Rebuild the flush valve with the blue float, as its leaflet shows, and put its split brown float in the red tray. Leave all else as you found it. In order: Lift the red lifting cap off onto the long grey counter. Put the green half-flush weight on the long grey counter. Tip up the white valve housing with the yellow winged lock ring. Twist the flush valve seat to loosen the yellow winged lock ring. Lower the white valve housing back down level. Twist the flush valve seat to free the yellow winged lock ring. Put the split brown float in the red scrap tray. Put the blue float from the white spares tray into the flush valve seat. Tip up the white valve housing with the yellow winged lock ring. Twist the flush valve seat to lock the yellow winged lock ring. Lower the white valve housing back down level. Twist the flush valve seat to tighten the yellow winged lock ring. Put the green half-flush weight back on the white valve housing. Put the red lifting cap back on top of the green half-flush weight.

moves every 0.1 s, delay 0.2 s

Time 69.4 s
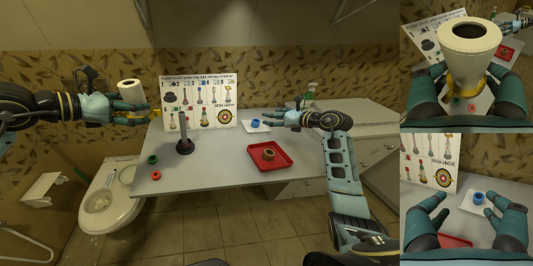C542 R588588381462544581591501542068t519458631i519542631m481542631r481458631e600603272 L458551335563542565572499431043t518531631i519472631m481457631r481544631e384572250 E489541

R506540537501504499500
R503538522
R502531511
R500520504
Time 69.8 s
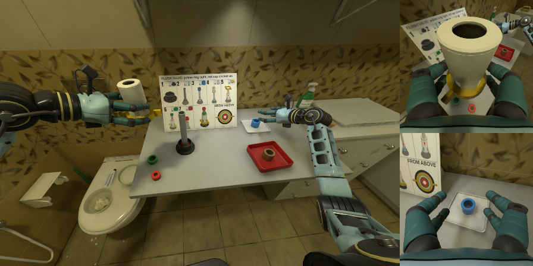C543 R591598395465544583592500538068t519458631i519542631m481542631r481458631e597601279 L458551335563542565572499431043t518531631i519472631m481457631r481544631e384572250 E489541

R500512500
hold
hold
hold
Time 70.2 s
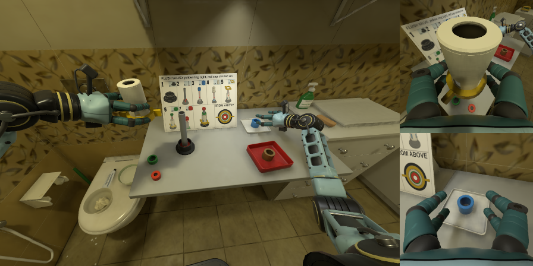C542 R591603396466544583593500538068t519458631i519542631m481542631r481458631e596602278 L458551335564542565572499431043t518531631i519472631m481457631r481544631e384572250 E489541

hold
R496505506
R493511512
R490517519
R489520522500501500500
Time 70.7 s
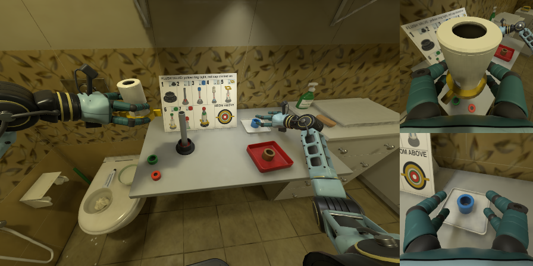C542 R590604397466544583593500538068t519458631i519542631m481542631r481458631e595602280 L458551335564541565572499431043t518531631i519472631m481457631r481544631e384572250 E489541

R490518520
R491515516
R494510510
R497506506
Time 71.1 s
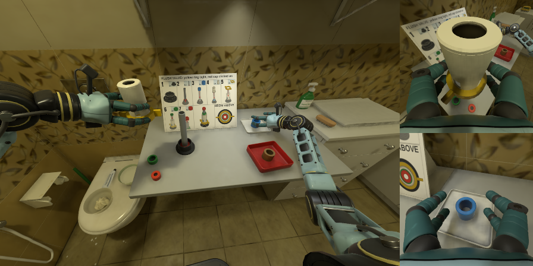C543 R587610404467544584593500537068t519458631i519542631m481542631r481458631e591600284 L458551335563542565572499431043t518531631i519472631m481457631r481544631e384572250 E489541

hold
hold
hold
R499499499
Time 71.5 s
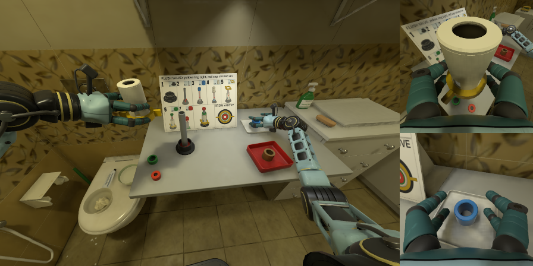C542 R586612406467544584593500537068t519458631i519542631m481542631r481458631e590600285 L458551335564542565572499431043t518531631i519472631m481457631r481544631e384572250 E489541

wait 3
Rt500506500i500494500m500494500r500507500
Rt500512500i500488500m500488500r500513500
Rt500512500i500488500m500488500
Rt500504500i500497500m500496500r500503500 Lt501483496i499527491m499542489r499457489
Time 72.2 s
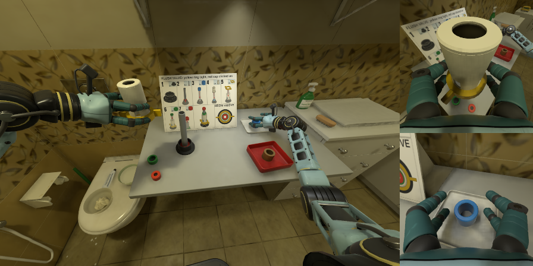C542 R586612406467544584593500537063t519461631i519540631m481540631r481461631e590600285 L458551335564542565572499431043t518531631i519472631m481457631r481544631e384572250 E489541

Rt500507499i500489498m500489498r500511498
Rt500504500i500495500m500495500r500504500
Rt500509499i500486498m500486498r500513498
Rt500516496i500476493m500474492r500525493
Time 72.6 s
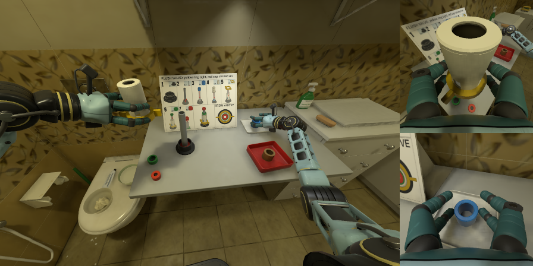C542 R586612406467544584593500537042t519471630i519529631m481530631r481471630e590600285 L458551335564542565572499431043t519531631i519472631m481457631r481544631e384572250 E489541

R500497499t500518494i500473489m500469488r500531489
R500486499t500495502i500508502m500499500r500501501e498498504
R500471499m500499500r500501501e500494506
R500452499t500486504e503489509
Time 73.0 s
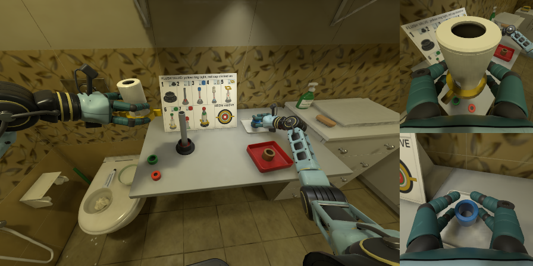C542 R586612406467544584593500537002t519488626i519506624m481528631r481472631e590600286 L458551335564542565572499431043t519531631i519472631m481457631r481544631e384572250 E489541

R499437498m500497500e507482512
R496428496500499500500r500504500e508479514
R490425492500497500500m500496500r500505499e507477515
R479430485500493500500e505481512
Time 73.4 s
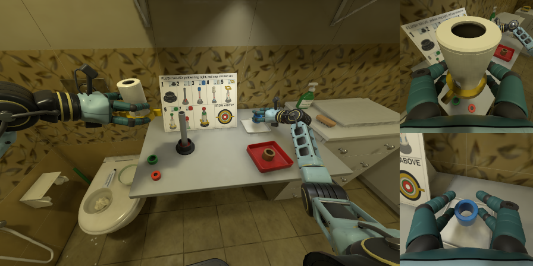C543 R586598406467544584593500537037t519473631i519526631m481529631r481470632e592596288 L458551335564542565572499431043t519531631i519472631m481457631r481544631e384572250 E489541

R468438478500490500500m500495500r500505499e503486509
R456452471500486500500m500495499r500505499e500494505
R446464465500484500500m500494499r500505499e498501501
R440476462500481500500r500506499e495506499
